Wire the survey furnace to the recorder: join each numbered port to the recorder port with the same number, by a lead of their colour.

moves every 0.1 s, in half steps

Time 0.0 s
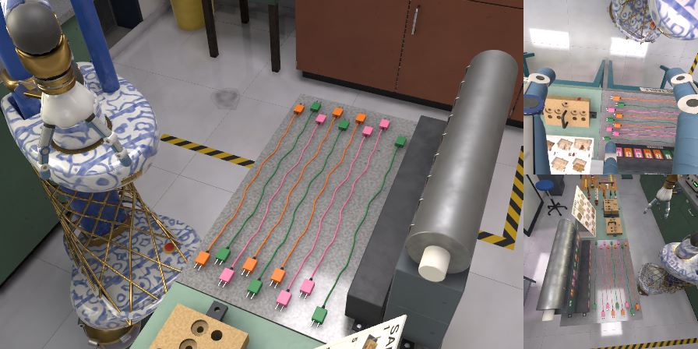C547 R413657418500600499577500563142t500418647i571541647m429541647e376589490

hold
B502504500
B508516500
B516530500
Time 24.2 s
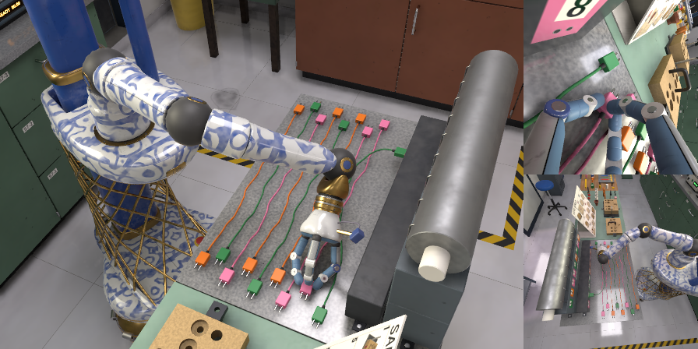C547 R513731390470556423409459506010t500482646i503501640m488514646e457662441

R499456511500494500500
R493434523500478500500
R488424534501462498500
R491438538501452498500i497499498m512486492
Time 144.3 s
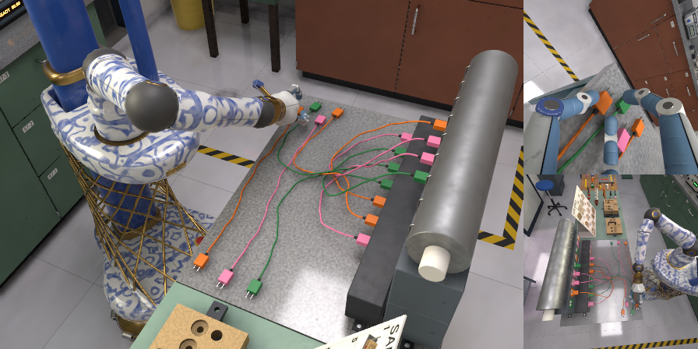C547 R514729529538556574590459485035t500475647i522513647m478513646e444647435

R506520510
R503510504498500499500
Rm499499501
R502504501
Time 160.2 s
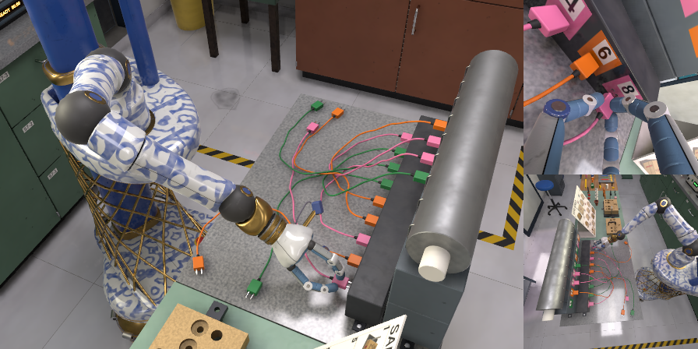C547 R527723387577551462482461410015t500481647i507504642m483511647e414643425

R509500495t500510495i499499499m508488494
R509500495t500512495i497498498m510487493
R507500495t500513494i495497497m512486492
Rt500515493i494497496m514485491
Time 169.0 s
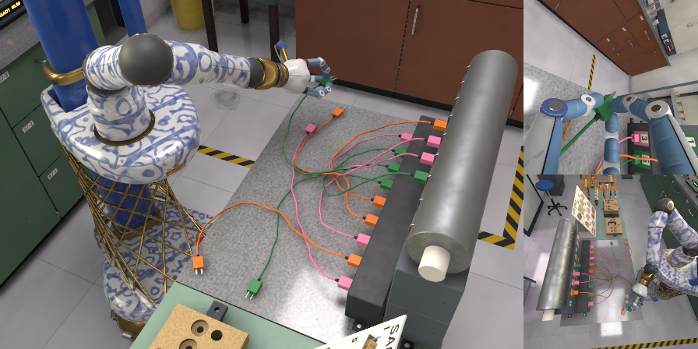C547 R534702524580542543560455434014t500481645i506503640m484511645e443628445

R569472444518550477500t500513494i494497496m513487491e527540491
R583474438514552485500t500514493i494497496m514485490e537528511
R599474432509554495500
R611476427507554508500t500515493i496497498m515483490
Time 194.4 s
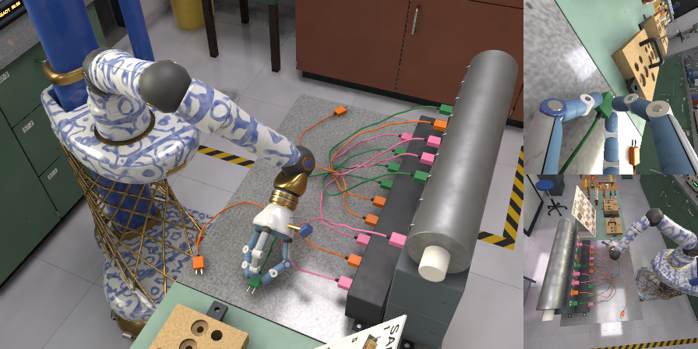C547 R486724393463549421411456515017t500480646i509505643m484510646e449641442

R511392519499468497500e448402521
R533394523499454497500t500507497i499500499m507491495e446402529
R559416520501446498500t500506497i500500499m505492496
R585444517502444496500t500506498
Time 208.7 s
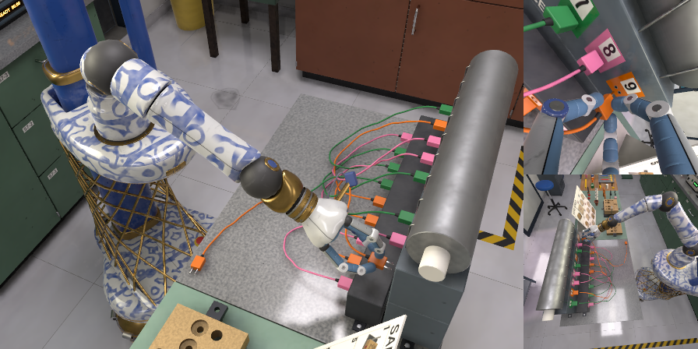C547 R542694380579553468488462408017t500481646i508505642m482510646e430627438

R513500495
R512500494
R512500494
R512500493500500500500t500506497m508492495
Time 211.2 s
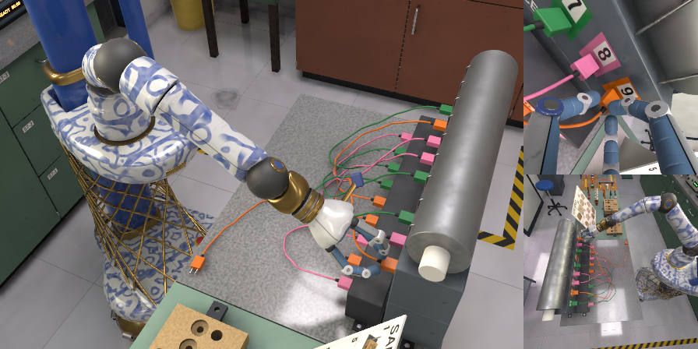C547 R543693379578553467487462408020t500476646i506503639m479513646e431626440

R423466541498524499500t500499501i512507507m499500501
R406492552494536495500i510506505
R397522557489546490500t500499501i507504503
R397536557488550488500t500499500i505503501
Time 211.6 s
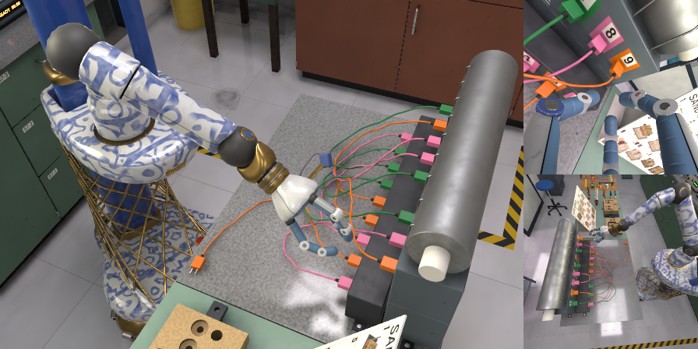C547 R524691388570548447464459416032t500475647i519511646m478513646e413619439

R399540562488554488500i503502501
R397542562493556492500
R394542560499556497500
R392540559504556500500
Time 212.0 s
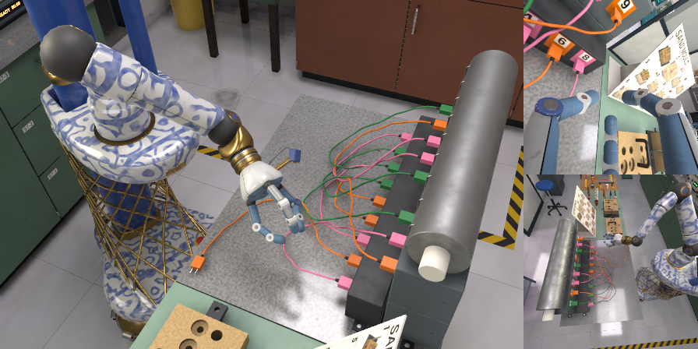C547 R502700401547541422433459438034t500475646i522513646m478513646e413619439

R394536555509556504500e534502508
R394534554514558507500e529506505
R398532555516558508500e526506501
R399532554516556508500e524508501
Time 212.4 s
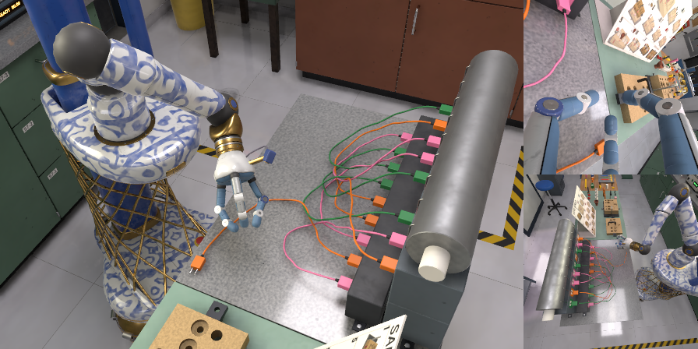C547 R479707412513549414415461465034t500475646i522513646m478513646e418619440

R403532549516554508500e518512495
R419540534514548507500e518524486
R439548520513540506500e519534478
R464552501507528503500e520540476
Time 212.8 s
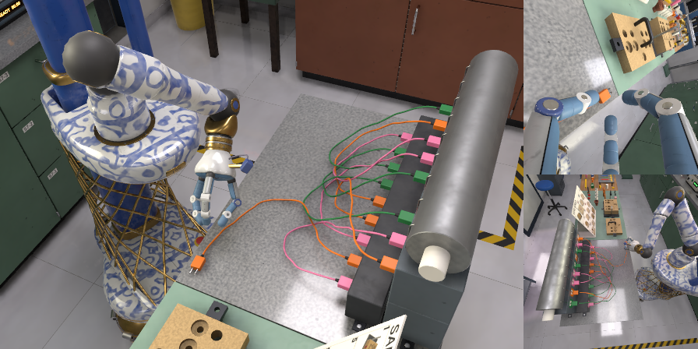C547 R461715420483558420409460490034t500475646i522513646m478513646e422623438

R483546490504516502500e517538479
R495528491
hold
hold
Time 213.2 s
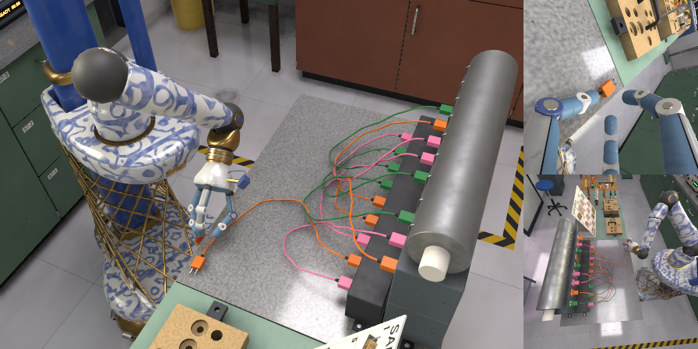C547 R458722419477559422409459496034t500475646i522513646m478513646e424628435

hold
R497506488495504502500
R492514474490510502500
R489522464487512505500
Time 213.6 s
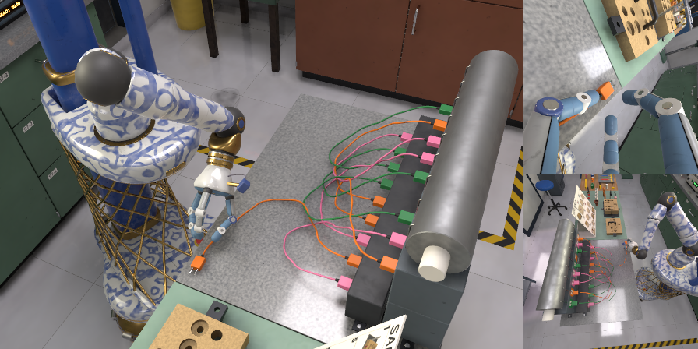C547 R457723416474556421409459500034t500475646i522513646m478513646e425630434

R489526459487512505500
R490526466489510504500
R492526476492506503500
R493524483
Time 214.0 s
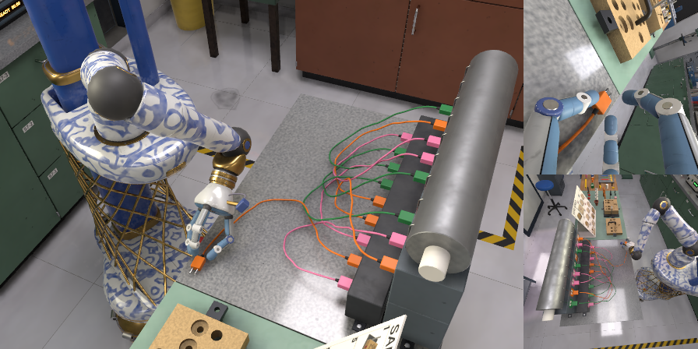C547 R455728409467549419411456510034t500475646i522513646m478513646e429637432

R496520489
R497510496
hold
hold
Rt500502500i498499500m502499500
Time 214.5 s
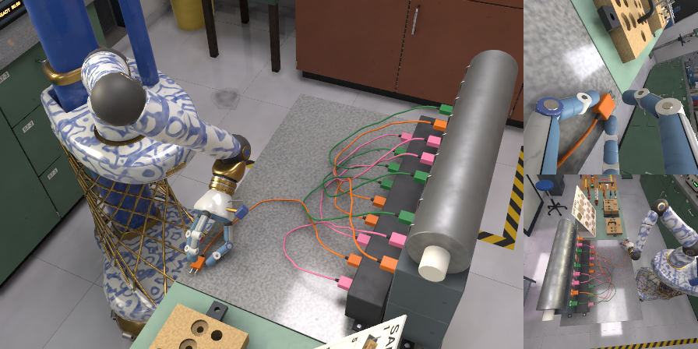C547 R454731408467548419411456511034t500475646i522513646m479513646e430639431

R500502500t500507500i493496500m507496500
Rt500511500i490494500m510494500
Rt500504498i494496497m506496497
Rt500505497i493495495m509493494
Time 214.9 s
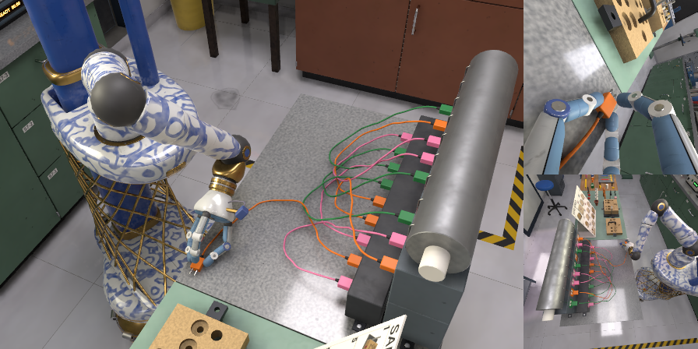C547 R454731407467548419411456510021t500481647i514508646m483512648e430639431

Rt500505496i495497495
Rt500510496i494496497m509491495
hold
Ri496498499m508490496
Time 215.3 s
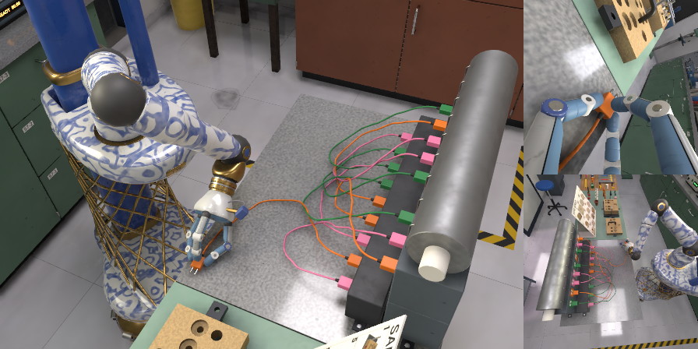C547 R454731407467548419411456510015t500481646i508504641m486512645e430639431

hold
Rt500510497m508488495
R499496502t500510496i498499500m509487494e494504495
R500478504t500511496e490486502
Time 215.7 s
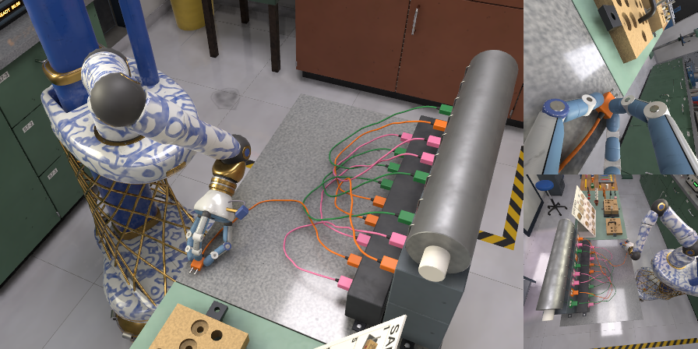C547 R454731408467548419411456510013t500481646i505503641m486512646e429639431

R503452508500498500500t500511495i498499499m509486493e485462513
R505420513501484498500e464426529
R511398519501470498500t500512495m510485493e445400545
R540396519501458498500t500513494i498499499m511484492e447402555
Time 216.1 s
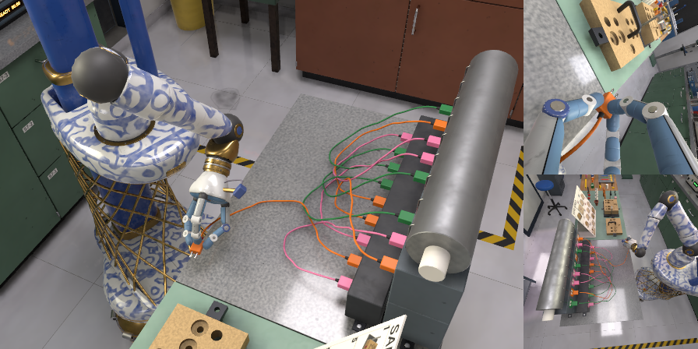C547 R456716410477549416410457500011t500481646i503502640m486512646e422625436

R575410518501452498500t500514493i496498497m513483490e461422552
R605442513501452498500t500516492i495497496m515482489e488458534
R623466508501454498500t500517491i495497496m516481488e508488515
R632478506501456498500i496498498m515480488e519506502
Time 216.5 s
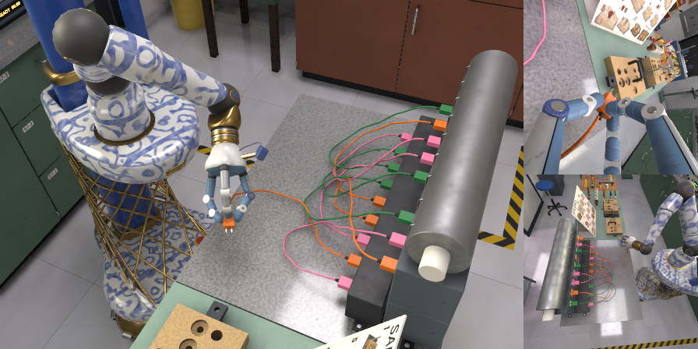C547 R477702413506550414415458469009t500482646i501501638m486512646e419615444

R632482506502456496500e520510496
R633482509502454496500e519512493
R633480510502452496500e515514492
R633480515504450497500e513516491
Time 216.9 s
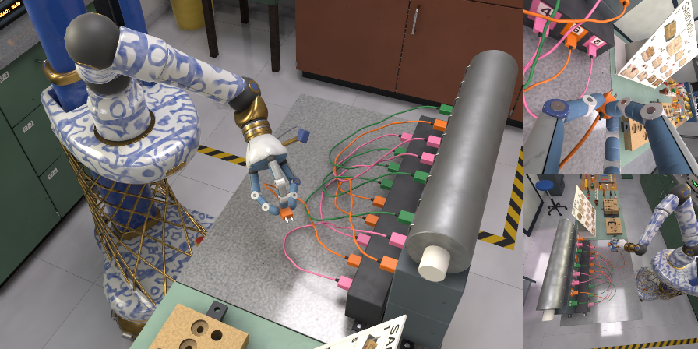C547 R505698415534551420428459444009t500482646i501500638m486511646e423617444

R631478518504448495500m515479487e513520486
R629478522503446495500e514524485
R629478522503446495500e517528484
R624482519502448496500e521532484
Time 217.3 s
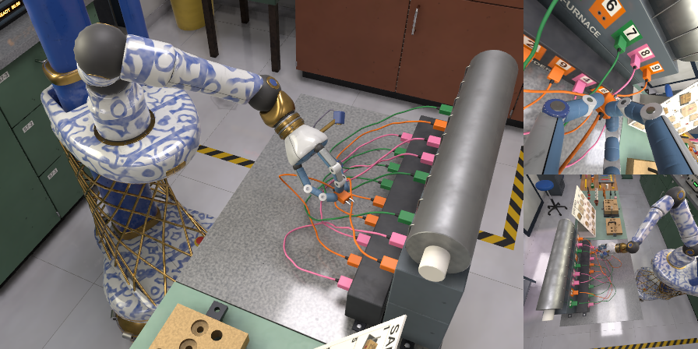C547 R534693420561551439453462421009t500482646i501500638m485511646e426621441

R615486515502450496500
R596500499502460496500
R575512487502472496500i498500499m515478487
R551518482502484496500
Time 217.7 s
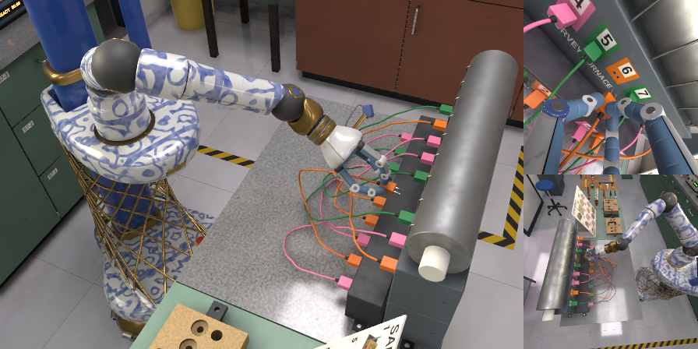C547 R554692421576550459476463410009t500482646i501500638m485511646e433628439

R535514483501492498500
R519508489
R506504496
hold
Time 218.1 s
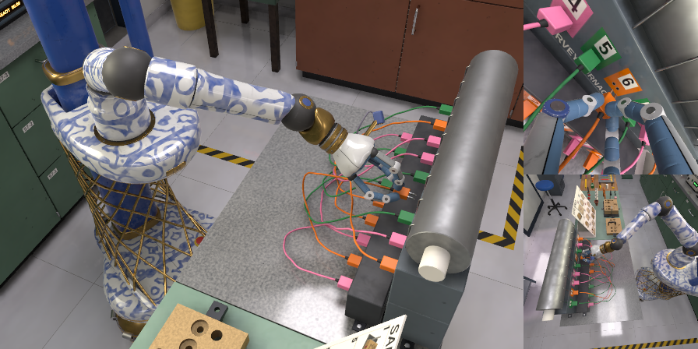C547 R559693419578550462479463409009t500482646i500500638m485511646e436631439

Rm514477487
hold
hold
R505502498499498497500i499501500
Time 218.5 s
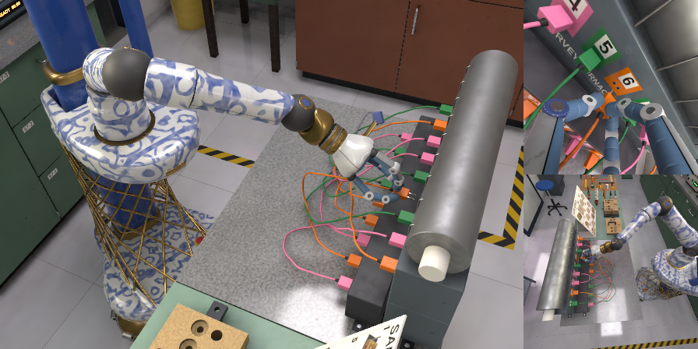C547 R559694419578550462479463409009t500482646i500500638m485510646e435631438

R510504498498496495500
R513502495
R513500495501498498500
R513500495
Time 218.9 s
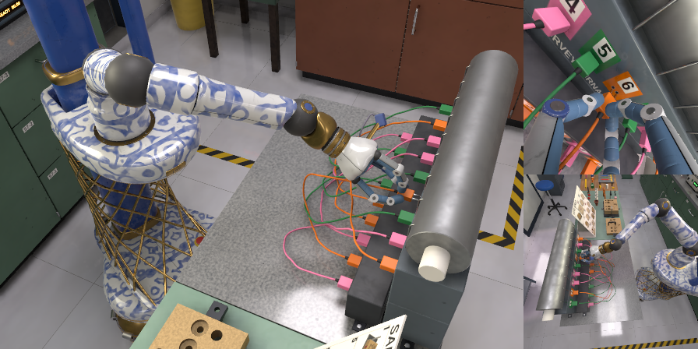C547 R562694418580548463480463409010t500481646i500501638m485510646e437634437

R512500494i501499500
R512500494
R512500493
R512500493i497498497m514478487e508512497
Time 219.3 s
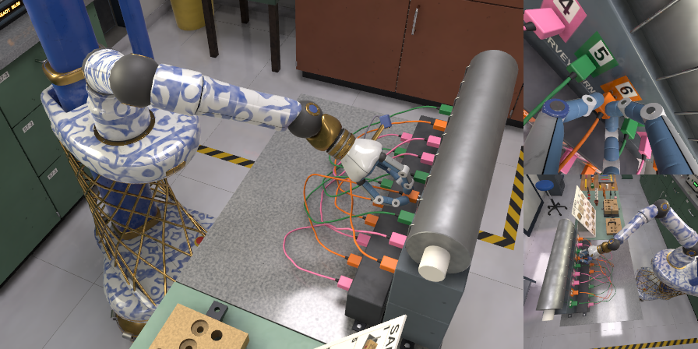C547 R564694417580548463480463409009t500481646i501500638m485510646e439634438

R512500493e508512497
R512500493i498500499
R514502494
R514502494
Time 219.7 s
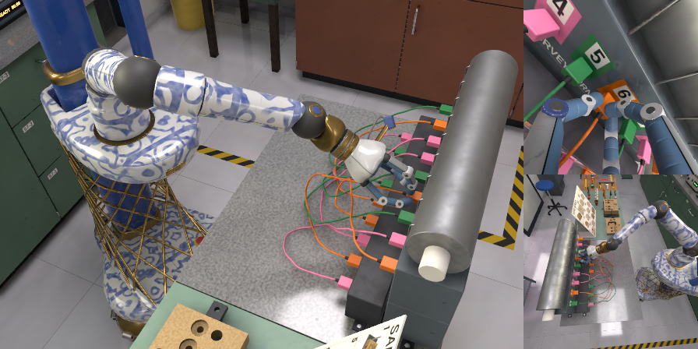C547 R566694416580548463480463409009t500481646i500500637m485509646e440636438

R512502494
R512502493
R514502494
R514502494i500500501m514479488
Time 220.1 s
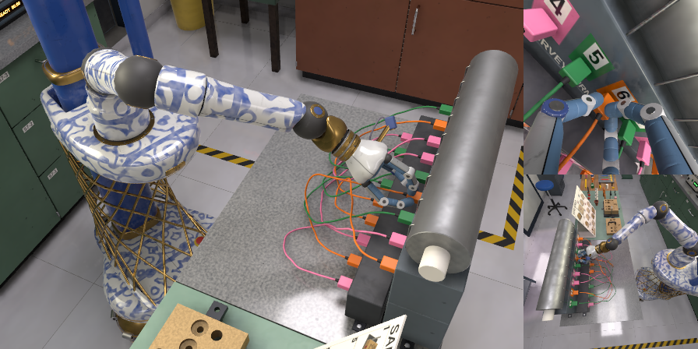C547 R566694416579548463481463409009t500481646i499500637m484509645e440636438

Rt500517492i498498499m521488488
hold
hold
R506502496t500509497i499499499m510492495
R503502499t500499500i500500501m499498500
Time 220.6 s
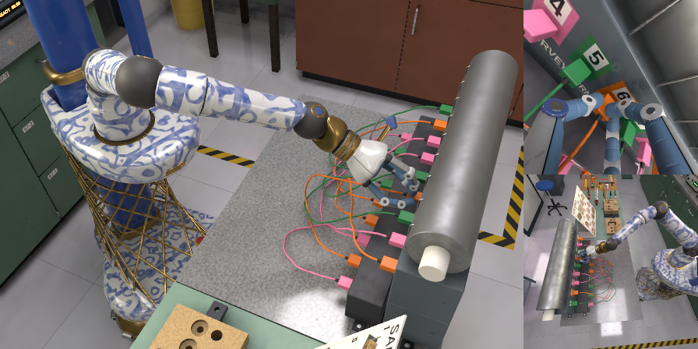C547 R566694416580548463480463409010t500481646i500501638m486511645e440636438

R501502498i501500500m498499500
R500502500t500498500i502501500m498499500
Rt500498500i503501500m498499500
Rt500497500i503502501m497500500
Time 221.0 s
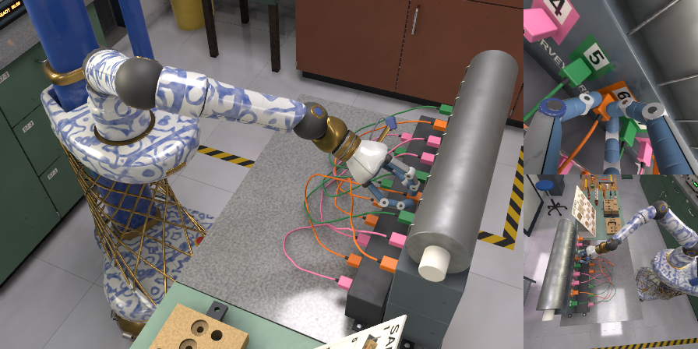C547 R566694416580548463480463409014t500478646i502502638m483512646e440636438

R497500501t500495500i512507505m494501500
R494498504i515508506m493501500
R483494507t500499500i515508506m496501500
R471488515i511505504m499500500
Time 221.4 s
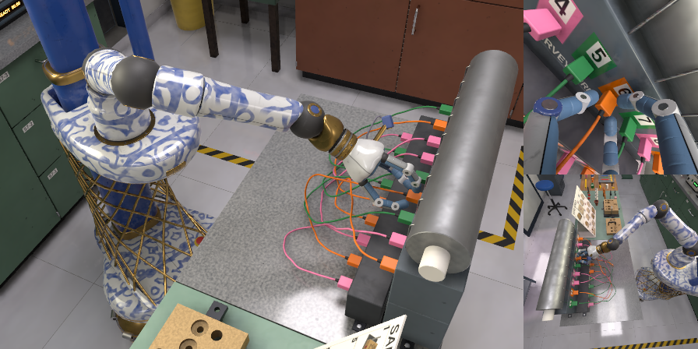C547 R564694417580548463480463409031t500474646i516510644m477513646e439635438

R453472524i507503503m501500501
R439458530499500502500t500496501i507504502m498502501
R428450539501500507500i506504501m497502501e442430523
R423450545501498512500t500497500i503502500m498501500
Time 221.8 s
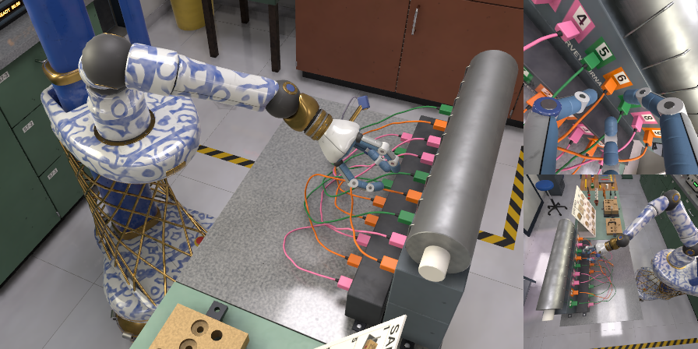C547 R551685424578550463481463409041t500471647i524514647m476514647e428624440

R421454549501498516500t500494500i506504500m494503500
R422458551502498519500t500498500i502501500m498501500
R424460552502498519500t500494500i506503500m494503500e450416585
R427460549502498519500t500498500i502501500m498501500e452428586
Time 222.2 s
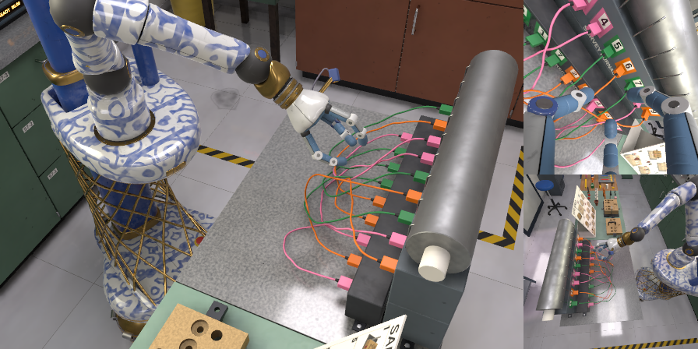C547 R534676435573559465487462409051t500466647i529516647m471516647e417606454

R443468539501498516500t500493500i506504500m494504500
R463478527501500512500t500491500i508505500m492505500
R481490513i507504500
hold
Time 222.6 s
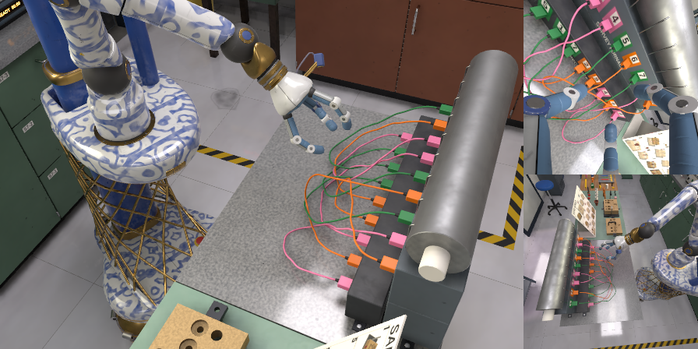C547 R527673440569564465490461408068t500458647i536521647m464521647e411598465

hold
hold
hold
hold
